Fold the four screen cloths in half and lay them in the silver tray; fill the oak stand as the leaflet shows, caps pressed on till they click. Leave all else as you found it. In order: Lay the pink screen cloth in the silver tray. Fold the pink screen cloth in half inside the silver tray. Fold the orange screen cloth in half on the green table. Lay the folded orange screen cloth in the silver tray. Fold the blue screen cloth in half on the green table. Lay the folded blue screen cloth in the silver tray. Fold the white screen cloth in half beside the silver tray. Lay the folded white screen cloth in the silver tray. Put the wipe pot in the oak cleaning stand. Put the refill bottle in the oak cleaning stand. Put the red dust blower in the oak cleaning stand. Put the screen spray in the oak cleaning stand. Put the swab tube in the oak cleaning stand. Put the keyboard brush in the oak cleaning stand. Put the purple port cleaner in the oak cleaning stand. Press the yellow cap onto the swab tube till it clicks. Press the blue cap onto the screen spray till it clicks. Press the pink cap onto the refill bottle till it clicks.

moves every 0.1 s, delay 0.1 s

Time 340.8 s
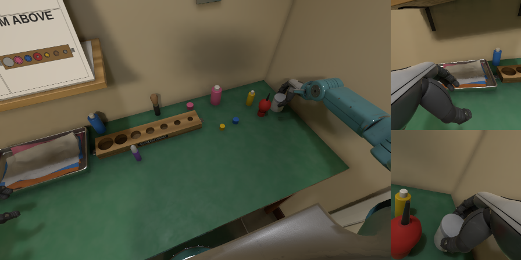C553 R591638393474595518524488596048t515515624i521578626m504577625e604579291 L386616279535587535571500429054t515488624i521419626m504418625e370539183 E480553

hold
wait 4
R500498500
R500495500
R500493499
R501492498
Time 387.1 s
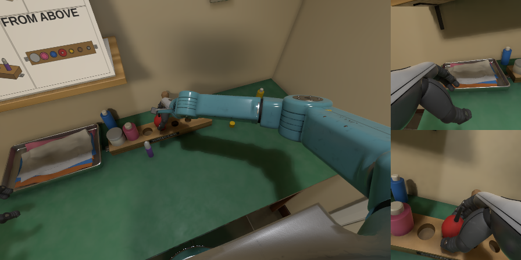C553 R465634360455589492486501599048t515514624i522576625m504577625e558578314 L386616279535587535571500429054t515488624i521419626m504418625e370539184 E480553

Rt500492500i500509500m500509500
Rt500495500
hold
Ri499501500
hold
hold
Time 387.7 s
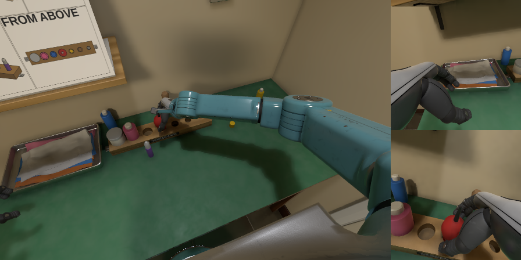C553 R465634360454589492486501599065t515507624i521586625m504586625e558578314 L386616279535587535571500429054t515488624i521419626m504418625e370539184 E480553

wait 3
R501499500
R502497501
R503494501
R505490501
R507488501
R509487501
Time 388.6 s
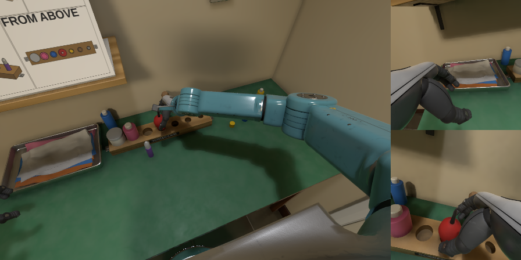C553 R467631361454589493486501599065t515507624i521586625m504586625e560577314 L386616279535587535571500429054t515488624i521419626m504418625e370539184 E480553

R511487502500500499500
R511488502
R513490502500501500500t500503500i500498500m500499500
R516492502t500507500i500496500m500498500
R519493502500503501500t500501500i500499500m500499500
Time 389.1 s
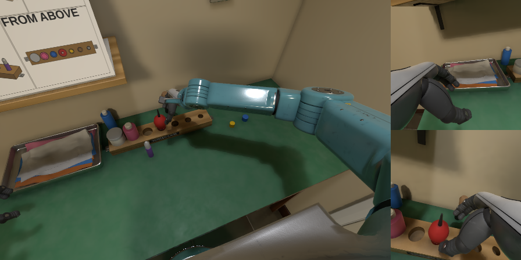C553 R473625362455589493487501599063t515508624i521585625m504586625e566574315 L386616279535587535571500429054t515488624i521419626m504418625e370539184 E480553

R523493503500505501500t500499500m500499500e520494499
R527494504500506500500t500499500i501500500m500498500
R529495504500506500500i500499500
R530496505500507501500t500501500i500499500m500499500
R531497507500508500500t500507500i500496500m500498500
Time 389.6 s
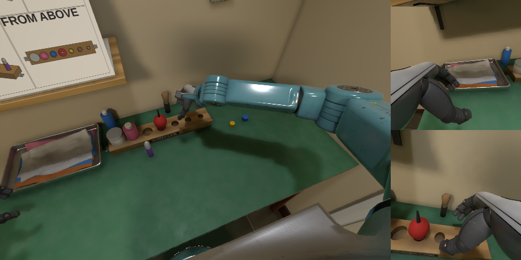C553 R487622364453588498497500600059t515510624i521584625m504584626e577571314 L386616279535587535571500429054t515488624i521419626m504418625e370539183 E480553

R533499508500508500500t500501500i500499500m500499500
R535500509500508500500t500505500i500496500m500497500
R537500511500508500500t500500499i500499500e522492492
R540500513500509500500t500503500i500498500e522490492
R543500514500510500500t499500500m500498500e523491491
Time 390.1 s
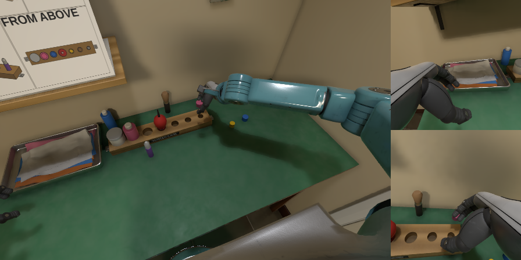C553 R506621369453588505512500599051t515514624i521580625m504581626e589569309 L386616279535587535571500429054t515488624i521419626m504418625e370539184 E480553

R545500514500511500500t500500501e522492490
R546500515500511500500t500502500i500498500e521491489
R547500516500510500500t501507499i500496499m500498499
R546501515500510500500t500502500i500499500m500499500
R544500515500510500500t500499500i500499500m500499500
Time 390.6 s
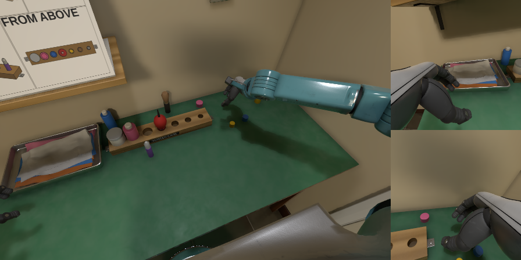C553 R530621377455588514531500595044t515518624i521577625m504578625e601564304 L386616279535587535571500429054t515488624i521419626m504418625e370539184 E480553

R542500515500509499500t500501500
R539500514500508499500t500506500i500496500m500498500
R536501513500507500500t500501500i500499500m500499500
R535502514500507500500t500498500m500499500
R533504517500506500500m500499500e503495499
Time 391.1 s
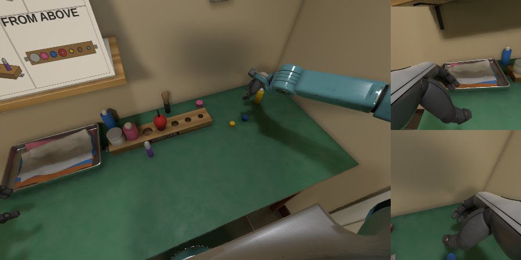C553 R552621385458588521545500589041t515520624i521575625m504577625e607561300 L386616279535587535571500429054t515488624i521419626m504418625e370539184 E480553

R532506520500506500500e499497502
R530508521500506500500e496501504
R528509522500505499500
R526509521501504499500
R522508519501504500500
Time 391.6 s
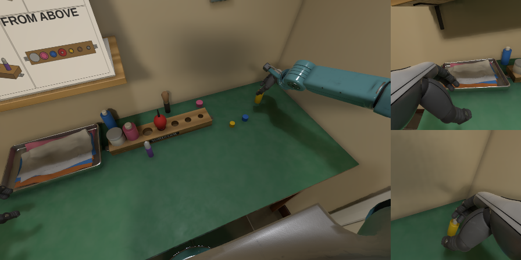C553 R568625396460588525554500584043t515518624i521576625m504576625e606560301 L386616279535587535571500429054t515488624i521419626m504418625e370539183 E480553

R517507515500504500500
R512505511
R506503506
R503501502
hold
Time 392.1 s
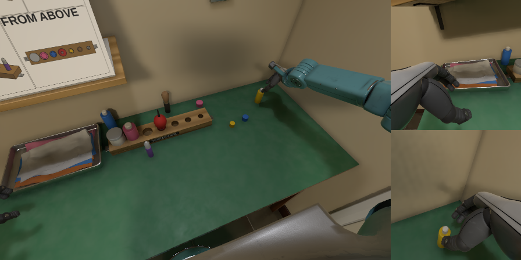C553 R575628402461588526557500582043t515518624i521576625m504576625e602562303 L386616279535587535571500429054t515488624i521419626m504418625e370539183 E480553

R500500500
hold
hold
hold
R499500500
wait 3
L501500501
L503500504501501500500
L507500510501503501500
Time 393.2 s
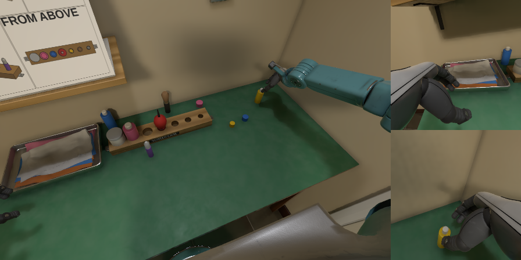C553 R575628402461588526557500582043t515518624i521576625m504576625e602562303 L386616279535587535571500429054t515488624i521419626m504418625e370539184 E480553

L512499518502505502500
L518499525504507503500
L525498531505508503500
L530496535507508502500e498528525
L534494538508508501500e501535525
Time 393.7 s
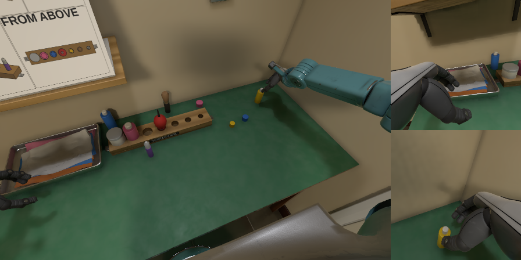C553 R575628402462588526557500582043t515518624i521576625m504576625e602562303 L394615290536586536563506423054t515488624i521419626m504418625e369546191 E480553

L536493539509507500500e505540526
L537489540510505500500e509544527
L535486539511502498500e515548524
L530485535511499496500e522551520
L523486531510496495500e528552516
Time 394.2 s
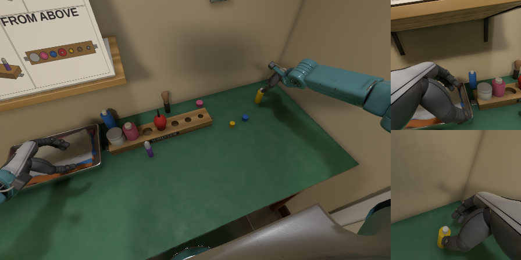C553 R575628402462588526557500582043t515518624i521576625m504576625e602562303 L413610311540579546555520419054t515488624i521419626m504418625e372568205 E480553

L515488526508492494500e533551512
L506492520506489493500e538549507
L497497514504487492500e542545502
L489504507501486492500e544540499
L484511501499485492500e544535496
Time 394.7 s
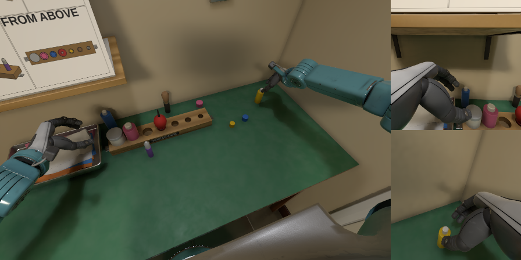C553 R575628402461588526557500582043t515518624i521576625m504576625e602563303 L419605324541567562569522431054t515488624i521419626m504418625e390594211 E480553

L482516496497485492500e542529494
L482520492496486492500e540523493
L483521489495488493500e536518493
L486520488495490494500e530514494
L490517489496492495500e523509495
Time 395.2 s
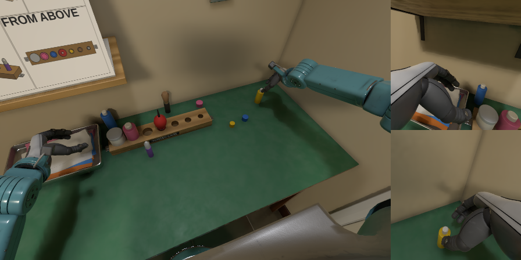C553 R575628402461588527557500582043t515518624i521576625m504576625e602563303 L410613322534566567586507450054t515488624i521419626m504418625e411608208 E480553

L493512492497494497500e516506497
L496506496
L499502499
L500501500500499500500
hold
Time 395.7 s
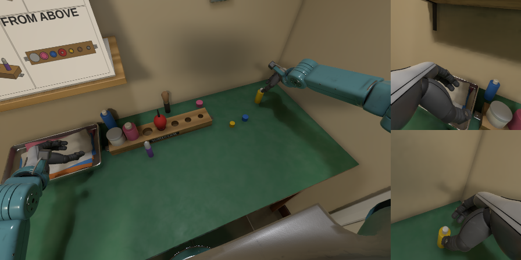C553 R575628402461588526557500582043t515518624i521576625m504576625e602562303 L406618318532567567590500457054t515488624i521419626m504418625e418611206 E480553

hold
L500501507
L500502515500498500500m500501500
L500503522500497500500
L501504525500496500500t500499500
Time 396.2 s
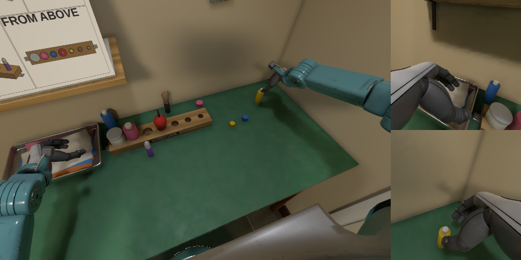C553 R575628402462588527557500582043t515518624i521576625m504576625e602562303 L406619322531567568591500459054t515488624i521419626m504418625e420611209 E480553

L501504528500496500500e506498527
L501505529500496500500e497495527
L501505528500496500500i500501500e497495526
L501505526500496500500e498495524
L502504524500497500500e497493522
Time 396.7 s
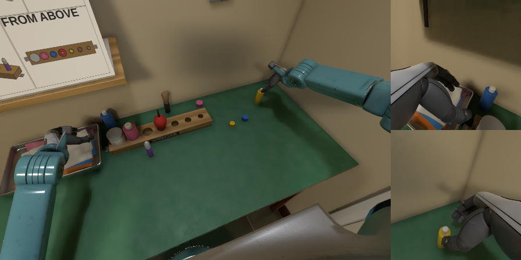C553 R575628402462588526557500582043t515518624i521576625m504576625e602563303 L406622336526567570594500465053t515487624i521419626m504419625e421610223 E480553

L503504522500497500500t500499500e494492520
L503504522500497500500m500501500e494491520
L503505522e495490521
L504505522500498500500e496490521
L504504520500497500500t500499500i500501500e496490520
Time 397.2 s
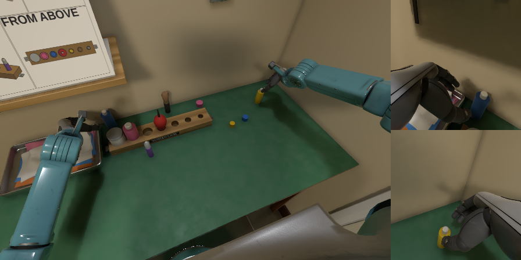C553 R575628402462588527557500582043t515518624i521576625m504576625e602563303 L408624349522567571595500470052t515487624i521420626m504420625e419606235 E480553

L504504518e496490518
L504503516500499500500e496490516
L502502511500499500500e499493512
L501501507e501496507
L501501503
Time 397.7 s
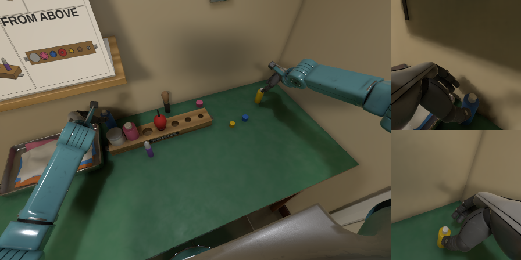C553 R575628402462588526557500582043t515518624i521576625m504576625e602562303 L410626358520567572596500474051t515486624i521420626m504420625e417600244 E480553

hold
hold
L501502503
L502503506
L503504508
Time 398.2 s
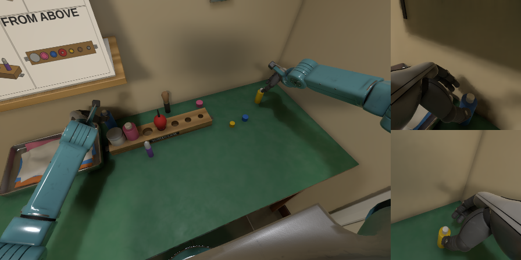C553 R575628402462588527557500582043t515518624i521576625m504576625e602563303 L410627360520567572596500474051t515486624i521420626m504420625e418600245 E480553

L503506509
L503506508
L502505507
L501505505
L501505504
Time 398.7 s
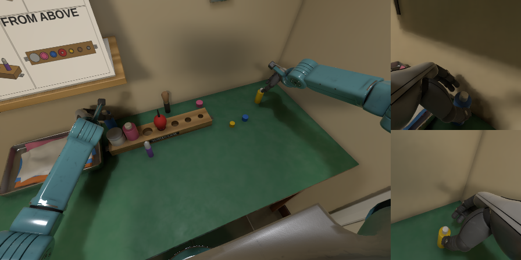C553 R575628402462588526557500582043t515518624i521576625m504576625e602563303 L411630364520567572596500474051t515486624i521420626m504420625e421598249 E480553

L501505503
L501505503
L501505502
L501504502
L500503501
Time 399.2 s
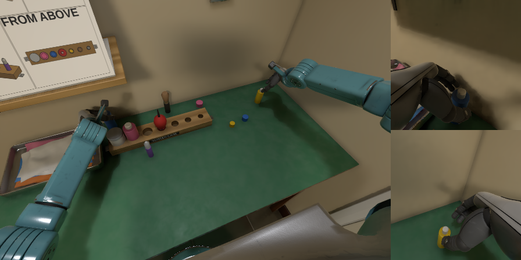C553 R575628402462588526557500582043t515518624i521576625m504576625e602563303 L412632365520567572596500474051t515486624i521420626m504420625e422598251 E480553

L500501501
L500501500
hold
Lt500498500i500503500m500503500
Lt500495500i500505500m500505500
Li500506500m500505500
Lt500496500i500506500m500505500
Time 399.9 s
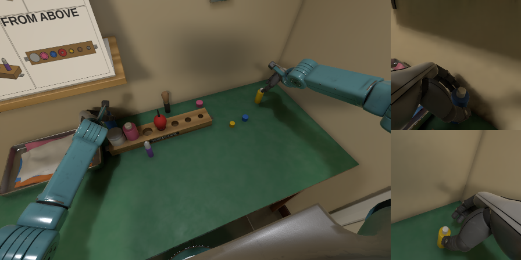C553 R575628402461588526557500582043t515518624i521576625m504576625e602563303 L412633365520567572596500474046t515484624i521423626m504423625e423597252 E480553

Lt500496500i500507500m500505500
Li500507500m500505500
Lt500496500i500507500m500505500
Lt500501500i500501499m500505500
Lm500505500
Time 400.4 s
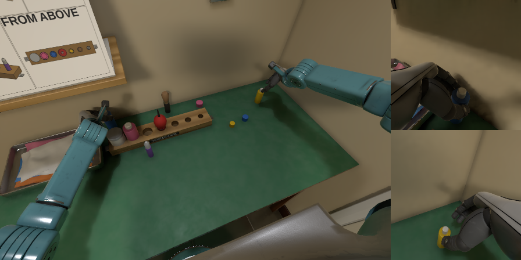C553 R575628402461588526557500582043t515518624i521576625m504576625e602563303 L412633365520567572596500474034t515480625i521431626m504430625e423597252 E480553

Lt500492499i500508498m500501499
Lt501483497i500512498m500502499
hold
Lm500503499
Li499511497
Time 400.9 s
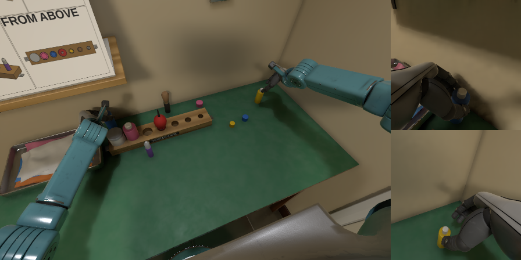C553 R575628402461588526557500582043t515518624i521576625m504576625e602563303 L412633365520567572596500474032t515479624i522433626m504432625e423597252 E480553

Li499512497m500504498
Lt501485497
hold
Lt501484497
Li499512496
Lt502483496i499513496
hold
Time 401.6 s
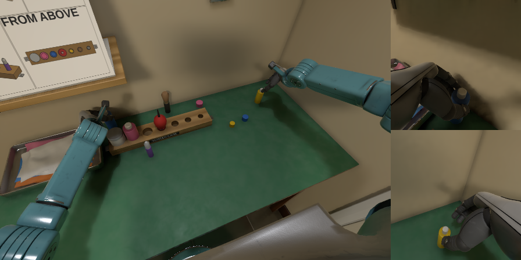C553 R575628402461588526557500582043t515518624i521576625m504576625e602563303 L412633365520567572596500474032t515480624i521433626m504432625e423597252 E480553

Lt502482496
L500497500
L501494501i500514496
L501491501499501499500t502481496
L501489501
L500489500499501499500i499514496m500504499
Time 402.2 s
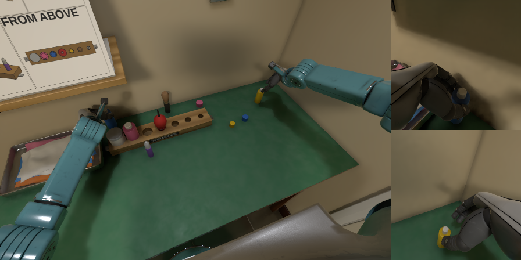C553 R575628402461588526557500582043t515518624i521576625m504576625e602563303 L412630366521567571596499473032t515479624i522433626m504432625e422597252 E480553

L501489500498501498500
L501490501499502499500
L502491501499502499500
L504492502500503500500
L508493503500505500500
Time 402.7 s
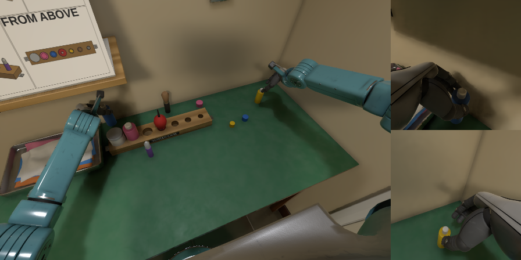C553 R575628402461588526557500582043t515518624i521576625m504576625e602563303 L413625366524568569595496470032t515479624i522433626m504432625e421596252 E480553

L514495504500508500500
L518495504500510500500e495496502
L521496505500511500500e494496502
L523496505500512500500
L523497505500513500500
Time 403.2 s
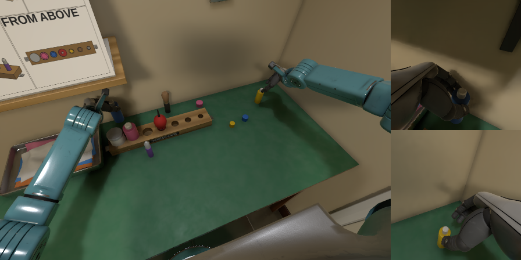C553 R575628402462588526557500582043t515518624i521576625m504576625e602562303 L423623368535569564589496455032t515479624i522433626m504432625e419595253 E480553

L521497504500514500500
L519499503500513499500
L518499502500513499500
L519499501500514500500
L519499500500515500500
